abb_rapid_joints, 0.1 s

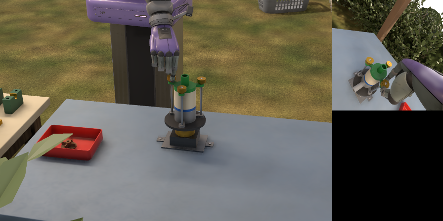R joints -36 90 18 -6 -53 10, 545 360 999, 0 0 -100, 88 47 0, 2, tips 15 32 121, 16 64 122, 6 35 83, -8 31 75, -17 31 66. Torso joints 702. Base. Camera 1735 777 1561, -83 -30 -47, -33 94 -2
MoveAbsJ [-35.9,89.8,17.8,-5.6,-53.0,9.6], vmax, fine, tool0;
g_MoveTo 2.1;
Set_thumb [15.4,32.1,121.3];
Set_index [15.5,63.6,122.3];
Set_middle [6.3,34.6,82.5];
Set_ring [-8.2,30.6,74.9];
Set_little [-17.0,31.3,66.3];
Set_torso [702.0];
Set_base [0.0,0.0,0.0];

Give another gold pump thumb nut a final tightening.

MoveAbsJ [-36.6,89.9,18.2,-8.8,-53.7,14.9], vmax, fine, tool0;
g_MoveTo 0.0;
Set_thumb [19.6,64.6,104.5];
Set_index [22.0,29.6,107.9];
Set_middle [6.3,33.1,78.5];
Set_ring [-8.2,29.9,71.6];
Set_little [-16.0,30.3,62.2];
Set_base [0.1,-0.1,0.0];
